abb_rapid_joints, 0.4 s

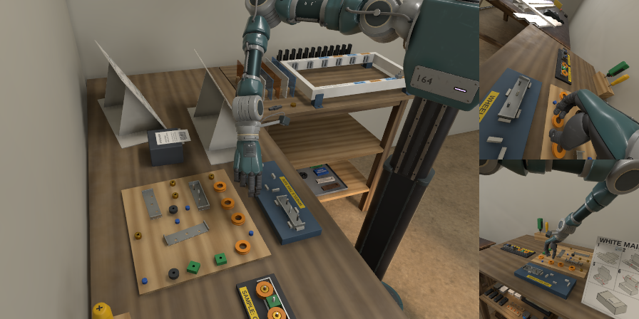R joints 23 87 -68 113 87 -16 -27, 360 -305 99, -2 0 -100, 74 68 -1, 27, tips 15 26 124, 23 68 125, 7 68 126, -10 40 66, -22 39 59. Torso joints 883. Base. Camera 968 119 754, -63 -49 -60, -64 77 4
MoveAbsJ [23.3,87.0,-67.7,112.8,86.9,-16.3,-26.8], vmax, fine, tool0;
g_MoveTo 27.0;
Set_thumb [15.1,25.7,124.4];
Set_index [23.4,67.7,125.3];
Set_middle [6.5,67.8,125.6];
Set_ring [-10.0,40.0,65.8];
Set_little [-21.6,38.9,59.5];
Set_torso [882.9];
Set_base [0.0,0.0,0.0];

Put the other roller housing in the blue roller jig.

MoveAbsJ [24.3,84.1,-63.2,102.4,119.6,-32.5,-73.6], vmax, fine, tool0;
Set_thumb [15.3,25.8,124.4];
Set_index [23.4,67.6,125.3];
Set_middle [6.5,67.7,125.6];
Set_ring [-10.0,39.9,65.8];
Set_little [-21.3,38.8,59.5];
